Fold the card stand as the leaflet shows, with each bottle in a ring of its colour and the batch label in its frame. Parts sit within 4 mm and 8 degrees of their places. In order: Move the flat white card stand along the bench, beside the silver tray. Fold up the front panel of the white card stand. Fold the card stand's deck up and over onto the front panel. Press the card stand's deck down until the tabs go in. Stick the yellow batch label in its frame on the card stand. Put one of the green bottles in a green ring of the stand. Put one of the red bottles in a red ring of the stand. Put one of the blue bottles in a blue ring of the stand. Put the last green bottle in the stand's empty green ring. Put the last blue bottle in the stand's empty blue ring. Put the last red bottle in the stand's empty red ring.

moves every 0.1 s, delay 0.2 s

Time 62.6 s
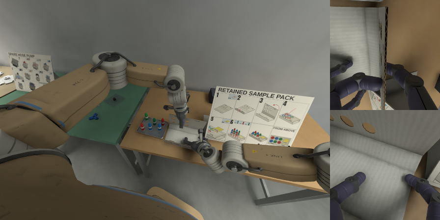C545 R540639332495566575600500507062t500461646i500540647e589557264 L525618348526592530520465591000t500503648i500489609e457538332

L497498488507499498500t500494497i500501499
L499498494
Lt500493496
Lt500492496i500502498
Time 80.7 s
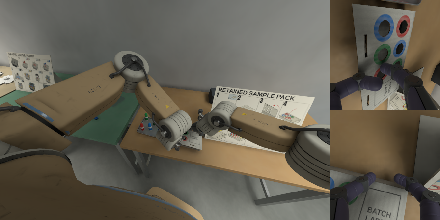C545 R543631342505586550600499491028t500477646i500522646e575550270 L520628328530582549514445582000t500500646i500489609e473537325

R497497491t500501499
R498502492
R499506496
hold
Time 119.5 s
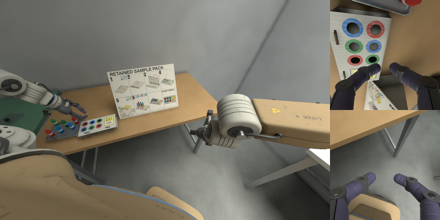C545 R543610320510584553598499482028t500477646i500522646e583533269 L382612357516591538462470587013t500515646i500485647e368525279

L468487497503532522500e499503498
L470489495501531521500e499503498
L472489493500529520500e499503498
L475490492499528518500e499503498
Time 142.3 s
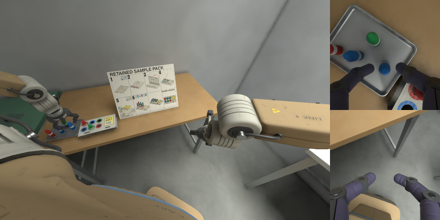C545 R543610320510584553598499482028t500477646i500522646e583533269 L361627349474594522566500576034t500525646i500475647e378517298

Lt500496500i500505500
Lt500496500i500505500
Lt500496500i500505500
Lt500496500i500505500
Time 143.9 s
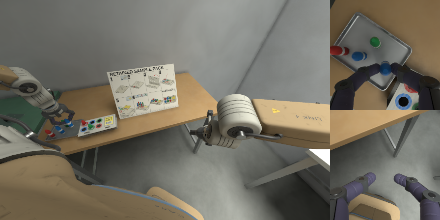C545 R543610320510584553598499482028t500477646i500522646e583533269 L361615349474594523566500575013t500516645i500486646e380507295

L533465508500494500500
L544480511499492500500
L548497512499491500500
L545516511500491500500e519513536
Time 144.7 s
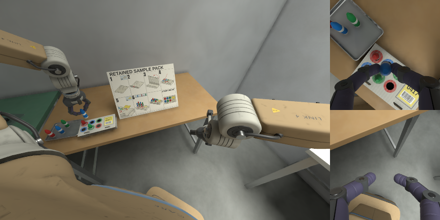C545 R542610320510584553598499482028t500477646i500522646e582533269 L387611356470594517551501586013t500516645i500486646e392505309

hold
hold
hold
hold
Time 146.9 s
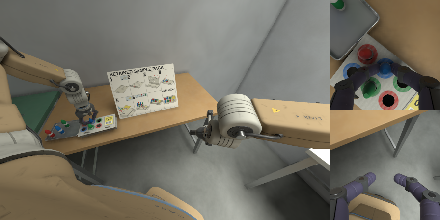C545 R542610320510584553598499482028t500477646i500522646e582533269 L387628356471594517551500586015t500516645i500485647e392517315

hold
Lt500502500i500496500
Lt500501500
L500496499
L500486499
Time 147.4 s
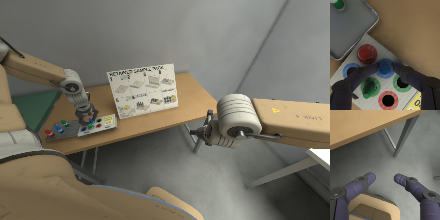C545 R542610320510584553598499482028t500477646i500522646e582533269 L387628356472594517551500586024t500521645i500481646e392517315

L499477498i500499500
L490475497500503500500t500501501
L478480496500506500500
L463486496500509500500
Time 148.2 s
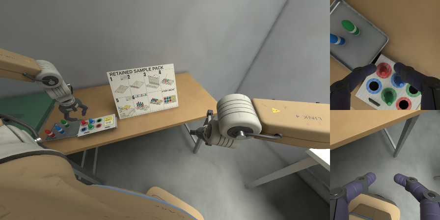C545 R542610320510584553598499482028t500477646i500522646e582533269 L373618356474594521562500579027t500522646i500479647e385510304

L449492494501513501500
L467495495501509501500
L488497497
hold
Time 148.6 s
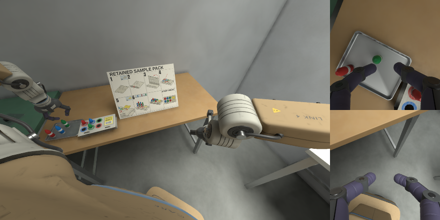C545 R543610320510584553598499482028t500477646i500522646e583533269 L349615354479594526577500564027t500522646i500479647e380509297

hold
hold
hold
L501510498t500503500i500496500
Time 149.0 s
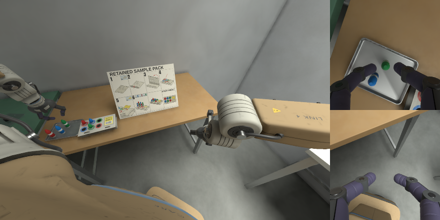C545 R543610320510584553598499482028t500477646i500522646e583533269 L348615354478594526578500563027t500522646i500479647e380509297

L502521498
L503527498i500497500
L502525498
L502516497
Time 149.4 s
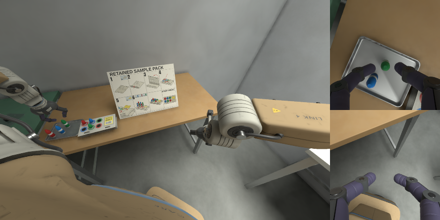C545 R543610320510584553598499482028t500477646i500522646e583533269 L348620354478594526578500563031t500524646i500476647e379513298

hold
hold
hold
hold
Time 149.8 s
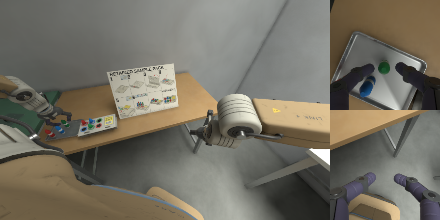C545 R543610320510584553598499482028t500477646i500522646e583533269 L349627353478594526578500563033t500525646i500475647e378518299

hold
Lt500494500i500505500
hold
Lt500494500i500505500
Lt500494500i500505500
Lt500494500i500505500
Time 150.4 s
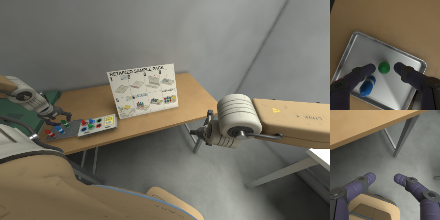C545 R543610320510584553598499482028t500477646i500522646e583533269 L349627353478594526578500563024t500520646i500479647e378518299

Lt500494500i500505500
Lt500494500i500505500
Lt500496498i500506498
Lt500493496i500512495
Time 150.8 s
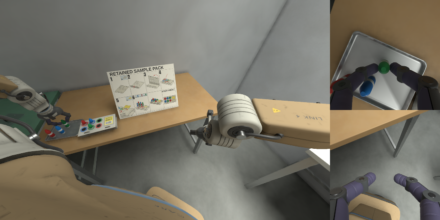C545 R543610320510584553598499482028t500477646i500522646e583533269 L349627353478594526578500563015t500515647i500482647e378518299

Lt500490494i500518492
L500489499i500516493
L500472499t500489496i500516494
L502458499
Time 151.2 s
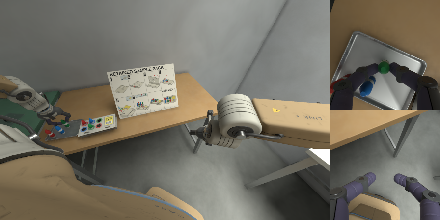C545 R543610320510584553598499482028t500477646i500522646e583533269 L349627353478594526578500563013t500514646i500484646e378517299

L503454498
L512457500500497500500
L526463502499492499500
L539471504499488499500
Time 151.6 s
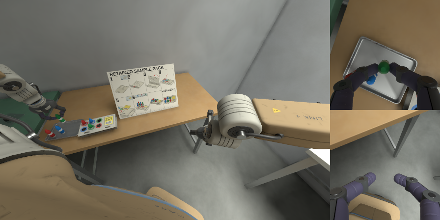C545 R543610320510584553598499482028t500477646i500522646e583533269 L350611353478594527577500563013t500513646i500484646e382504296

L547481505499485499500e520485513
L551489506499484499500e522491520
L552496506500483500500
L551502506500483500500
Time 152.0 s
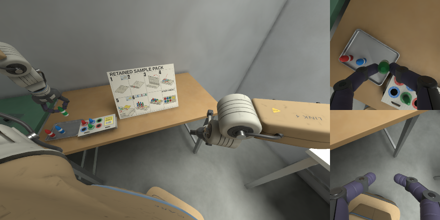C545 R543610320510584553598499482028t500477646i500522646e583533269 L364601355475594523567500574013t500513646i500484646e388498297

L551507506500484500500
L548514506500486500500
L540522504500488500500
L529527503501491499500
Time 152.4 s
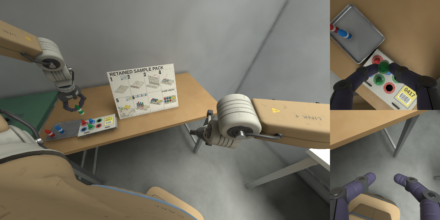C545 R542610320510584553598499482028t500477646i500522646e582533269 L387603358469594515545501589013t500513646i500484646e401498311

L515530501
L505523499
L501511498500500500500
hold
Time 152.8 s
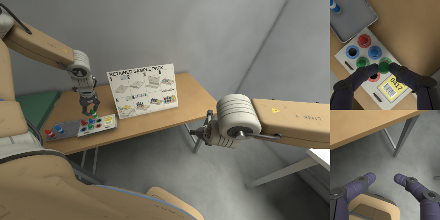C545 R542610320510584553598499482028t500477646i500522646e582533269 L397613360468594512536500593013t500513646i500484646e406504318

hold
hold
hold
L500502499
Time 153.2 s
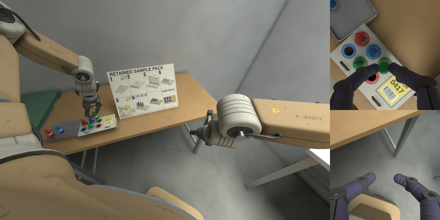C545 R542610320510584553598499482028t500477646i500522646e582533269 L397617360468594512535500594013t500513646i500484646e407506320

L500505499
L500508499
L501509499
L501511498
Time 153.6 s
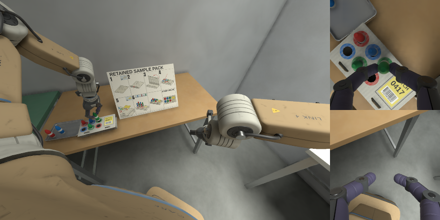C545 R542610320510584553598499482028t500477646i500522646e582533269 L397619360468594512536500593013t500513646i500484646e407508321

L500515498
L498519499
L499517499
L500509498t500491497i500514495
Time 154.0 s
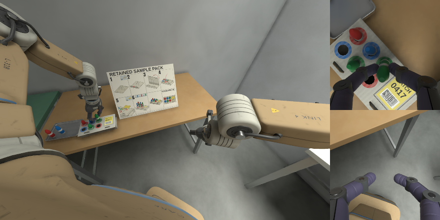C545 R542610320510584553598499482028t500477646i500522646e582533269 L397625360468594512536501593013t500513646i500484646e408512324

L501500498t500495498i500509497
Lt500496498i500508497
hold
Lt500496499i500506498
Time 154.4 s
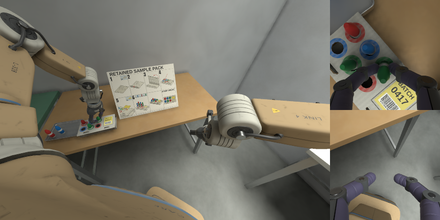C545 R542610320510584553598499482028t500477646i500522646e582533269 L397628360468594512536500593013t500514646i500484646e408514324

Lt500498500i500502500
Lt500501500i500499500
Lt500503500i500497500
Lt500505500i500495500
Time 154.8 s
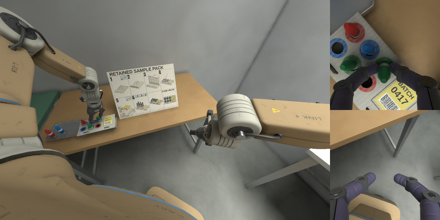C545 R542610320510584553598499482028t500477646i500522646e582533269 L397628360468594512536500593015t500515647i500483647e408514324

Lt500507500i500494500
Li500497500
hold
L500497499
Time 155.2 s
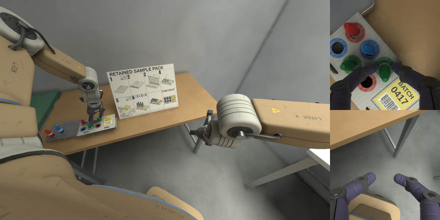C545 R542610320510584553598499482028t500477646i500522646e582533269 L397628360468594512536500593026t500521647i500478647e408514324

L500487499
L498476498t500499500
L489475494500501500500
L477480490500502500500
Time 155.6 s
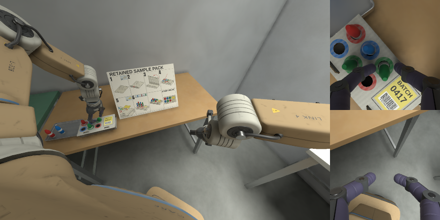C545 R542610320510584553598499482028t500477646i500522646e582533269 L397625360468594512536500593028t500523647i500478647e408513323

L463487485500504500500e475491480
L454492482500505500500e471494476
L449494480500505500500e471496474
L450495480500505500500
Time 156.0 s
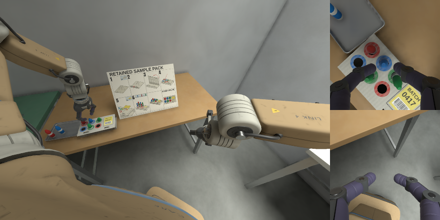C545 R542610320510584553598499482028t500477646i500522646e582533269 L385618356469594513540500592027t500522647i500478647e400507316

L449494480500505501500
L449494479500505501500
L448493479500505501500
L451494480500505501500
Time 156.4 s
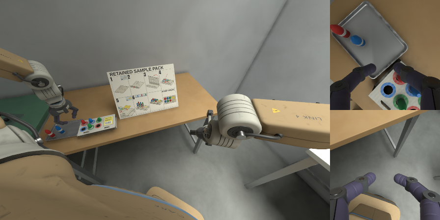C545 R542610320510584553598499482028t500477646i500522646e582533269 L362616348471594516547500588027t500522647i500478647e387505303

L469496486
L489497494500501501500
hold
hold
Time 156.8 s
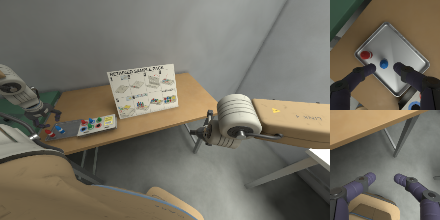C545 R543610320510584553598499482028t500477646i500522646e583533269 L348615343471594517551500586027t500522647i500478647e384504299

hold
hold
L501510498t500504500i500497500
L501522498
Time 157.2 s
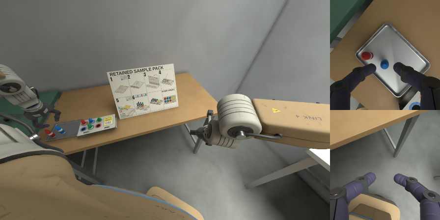C545 R543610320510584553598499482028t500477646i500522646e583533269 L348615343470594517551500586027t500522647i500478647e384504298

L500528498
L500525498
L501515498
L501504498
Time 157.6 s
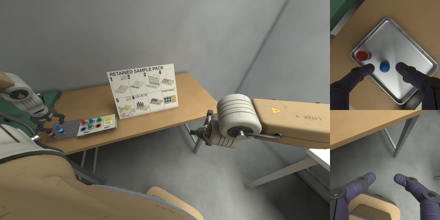C545 R543610320510584553598499482028t500477646i500522646e583533269 L348626343471594517551501586034t500526647i500475647e381513301

hold
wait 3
Lt500494500i500505500
hold
Lt500494500i500505500
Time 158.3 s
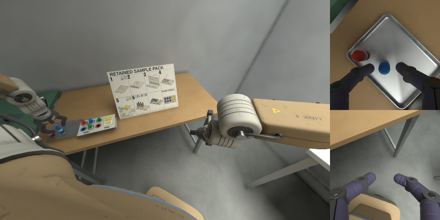C545 R543610320510584553598499482028t500477646i500522646e583533269 L348627343470594517551501586034t500526647i500475647e381514301

Lt500494500i500505500
Lt500494500i500505500
Lt500494500i500505500
Lt500494500i500505500
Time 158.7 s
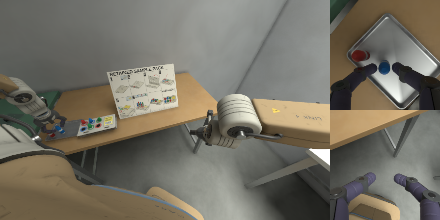C545 R543610320510584553598499482028t500477646i500522646e583533269 L348627343470594517551501586021t500518647i500480647e381514301

Lt500496498i500505498
Lt500493496i500511495
Lt500490495i500517493
L500489499t500489495i500517493
